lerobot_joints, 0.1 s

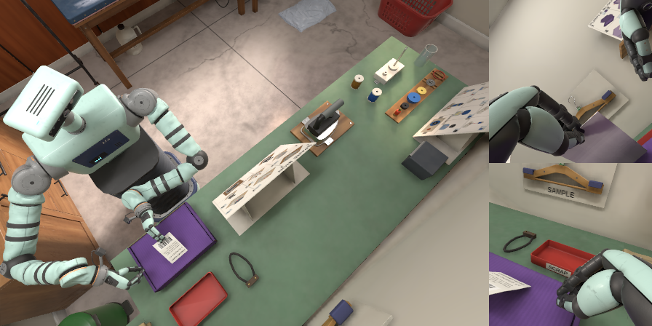R joints 51 59 -26 113 83 -73 84, 562 -155 142, 1 58 -82, 100 0 1, 0, tips 12 34 104, 17 42 105, 3 40 104. L joints 68 20 -74 112 4 -127 128, 521 -38 145, 87 1 -50, -50 -3 -87, 0, tips 12 -34 104, 18 -41 105, 3 -43 105. Torso joints 179. Base. Camera 802 185 1078, -30 20 -93, 65 76 -5
{"right_j1.pos": 51.3, "right_j2.pos": 59.1, "right_j3.pos": -26.0, "right_j4.pos": 112.8, "right_j5.pos": 83.0, "right_j6.pos": -73.3, "right_j7.pos": 84.4, "right_grip.pos": 0, "right_thumb_x.pos": 12.3, "right_thumb_y.pos": 34.2, "right_thumb_z.pos": 103.6, "right_index_x.pos": 17.5, "right_index_y.pos": 42.2, "right_index_z.pos": 105.0, "right_middle_x.pos": 3.3, "right_middle_y.pos": 40.2, "right_middle_z.pos": 104.3, "left_j1.pos": 67.6, "left_j2.pos": 19.9, "left_j3.pos": -74.0, "left_j4.pos": 111.8, "left_j5.pos": 3.9, "left_j6.pos": -126.8, "left_j7.pos": 127.7, "left_grip.pos": 0, "left_thumb_x.pos": 12.3, "left_thumb_y.pos": -34.5, "left_thumb_z.pos": 103.5, "left_index_x.pos": 17.9, "left_index_y.pos": -41.1, "left_index_z.pos": 105.0, "left_middle_x.pos": 3.1, "left_middle_y.pos": -42.6, "left_middle_z.pos": 105.1, "t1.pos": 179.1, "forward.pos": 0.0, "left.pos": 0.0, "turn_left.pos": 0.0}

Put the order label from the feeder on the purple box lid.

{"right_j1.pos": 51.3, "right_j2.pos": 59.0, "right_j3.pos": -26.1, "right_j4.pos": 112.8, "right_j5.pos": 83.0, "right_j6.pos": -73.3, "right_j7.pos": 84.4, "right_grip.pos": 1, "right_thumb_x.pos": 13.3, "right_thumb_y.pos": 36.5, "right_thumb_z.pos": 102.9, "right_index_x.pos": 17.2, "right_index_y.pos": 39.5, "right_index_z.pos": 104.0, "right_middle_x.pos": 3.4, "right_middle_y.pos": 39.7, "right_middle_z.pos": 103.9, "left_j1.pos": 65.2, "left_j2.pos": 18.8, "left_j3.pos": -75.3, "left_j4.pos": 111.3, "left_j5.pos": 1.7, "left_j6.pos": -127.8, "left_j7.pos": 128.6, "left_grip.pos": 0, "left_thumb_x.pos": 17.8, "left_thumb_y.pos": -55.6, "left_thumb_z.pos": 93.5, "left_index_x.pos": 15.9, "left_index_y.pos": -25.0, "left_index_z.pos": 97.0, "left_middle_x.pos": 4.0, "left_middle_y.pos": -34.2, "left_middle_z.pos": 100.6, "t1.pos": 179.1, "forward.pos": 0.0, "left.pos": -0.2, "turn_left.pos": 0.0}
